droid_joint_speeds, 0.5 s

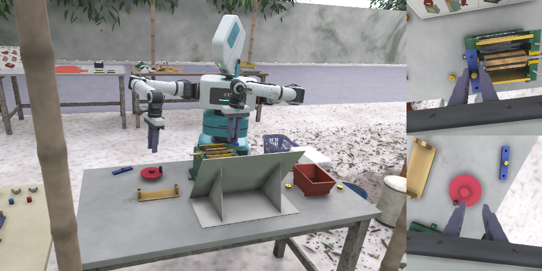R joints 112 59 -107 96 -83 91 88, 478 -353 140, 2 -6 -100, -79 -61 2, 38. L joints 106 18 -87 92 106 -98 -82, 428 34 201, -1 0 -100, 37 -93 -1, 21. Torso joints 290. Base. Camera 1764 -42 748, -93 -5 -37, -7 100 5

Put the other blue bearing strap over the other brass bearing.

[-0.10, 0.24, -0.11, -0.52, -0.01, -0.11, -0.97, 0.70, -0.03, 0.01, -0.02, 0.02, -0.03, 0.03, 0.00, 1.00, -0.001, 0.000, 0.000, 0.000]
